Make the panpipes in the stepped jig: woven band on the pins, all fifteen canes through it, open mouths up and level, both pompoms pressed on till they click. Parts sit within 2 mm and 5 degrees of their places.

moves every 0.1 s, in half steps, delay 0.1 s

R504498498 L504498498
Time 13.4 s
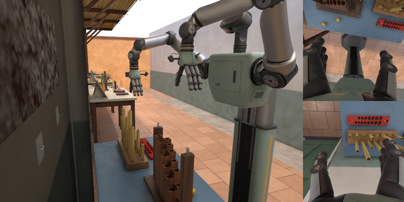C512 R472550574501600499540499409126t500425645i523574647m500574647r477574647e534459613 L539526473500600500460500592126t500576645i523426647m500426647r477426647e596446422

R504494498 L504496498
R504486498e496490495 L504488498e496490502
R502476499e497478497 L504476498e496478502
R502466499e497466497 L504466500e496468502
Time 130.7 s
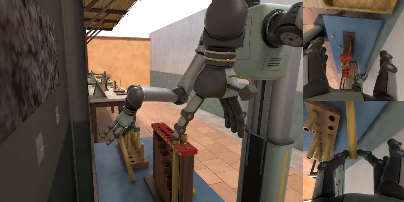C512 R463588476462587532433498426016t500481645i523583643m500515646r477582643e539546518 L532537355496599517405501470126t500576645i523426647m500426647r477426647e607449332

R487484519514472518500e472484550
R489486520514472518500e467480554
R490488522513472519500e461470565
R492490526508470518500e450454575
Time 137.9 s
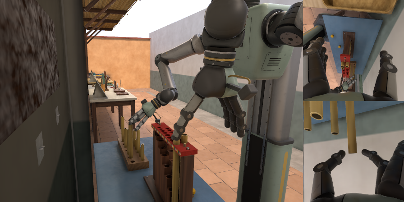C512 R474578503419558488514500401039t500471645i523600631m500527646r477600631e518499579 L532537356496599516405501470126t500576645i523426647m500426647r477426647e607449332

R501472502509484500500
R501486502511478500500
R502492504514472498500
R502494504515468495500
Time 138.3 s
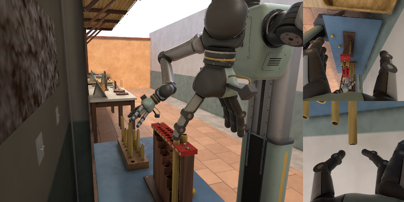C512 R474574503421559482527507404039t500471645i523600631m500527646r477600631e523495587 L532537356496599516405501469126t500576645i523426647m500426647r477426647e607449332

R502494504515468495500
R502494504518468496500
R501494502518468496500
R499494503515468495500
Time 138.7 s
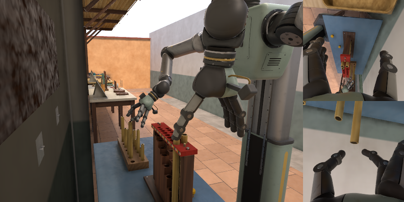C512 R474572503428564472549518415039t500471645i523600631m500527646r477600631e529487594 L532537356496599516405501470126t500576645i523426647m500426647r477426647e607449332

R499494503515466495500
R499492503518466496500
R502494504518468496500
R501494502516468497500
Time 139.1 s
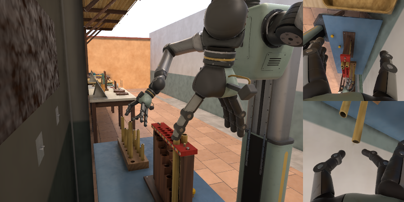C512 R473571504438570464569526433039t500471645i523600631m500527646r477600631e532482598 L532537356496599516405501470126t500576645i523426647m500426647r477426647e607449332

R498492501516468497500
R498492501518468496500
R500494500517468495500
R500494500517468495500
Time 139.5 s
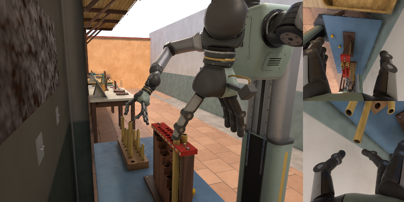C512 R473570504449576460583532455039t500471645i523600631m500527646r477600631e533479599 L532537356496599516405501470126t500576645i523426647m500426647r477426647e607449332

R501494502516470497500
R498492501516468497500e480486485
R498492501518468496500e476484485
R498492501518468496500e475486483
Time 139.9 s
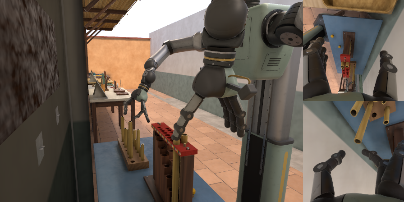C512 R473569504462583459593534484039t500471645i523600631m500527646r477600631e529476596 L532537356496599516405501469126t500576645i523426647m500426647r477426647e607450332

R499494498516468497500
R500494500516468497500
R500496500518468496500
R500498500518468496500
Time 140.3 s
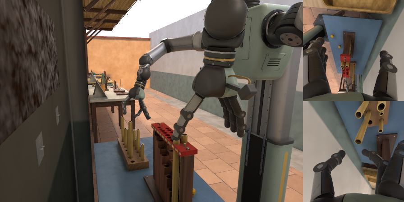C512 R472569504474589462594532512039t500471645i523600631m500527646r477600631e524473593 L532537356496599516405501470126t500576645i523426647m500426647r477426647e607450332

R501500497518468496500
R500500500516470497500
R500500500516468497500
R502502499518468496500
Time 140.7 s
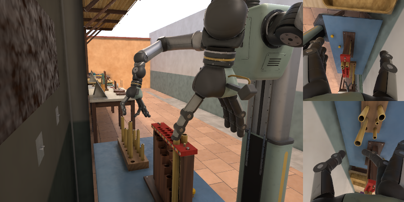C512 R472569504483593468590528535039t500471645i523600631m500527646r477600631e520472588 L532537356496599516405501470126t500576645i523426647m500426647r477426647e607450332

R502502499518468496500
R502502499516468497500e467480460
R502502499516468497500
R500502500519468498500
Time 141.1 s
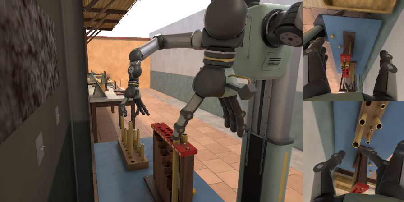C512 R472570504492597477578520559039t500471645i523600631m500527646r477600631e513469581 L532537356496599516405501470126t500576645i523426647m500426647r477426647e607449332

R502502499518468496500
R504502498518468496500
R502502499516468497500
R502502499516468497500
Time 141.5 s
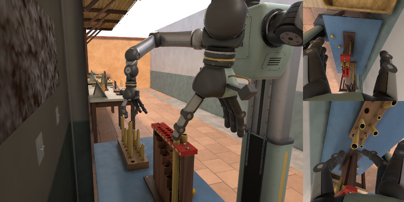C512 R473571504499599489562509578039t500471645i523600631m500527646r477600631e507466572 L532537356496599516405501470126t500576645i523426647m500426647r477426647e607449332

R502502499514474498500
R502504499513478499500
R503510501508486499500
R503516501504494500500
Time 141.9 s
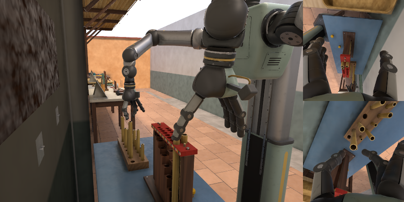C512 R472572504501600499545500589039t500471645i523600631m500527646r477600631e503465562 L532537355496599516405501470126t500576645i523426647m500426647r477426647e607449332

hold
R501502502
hold
hold
hold
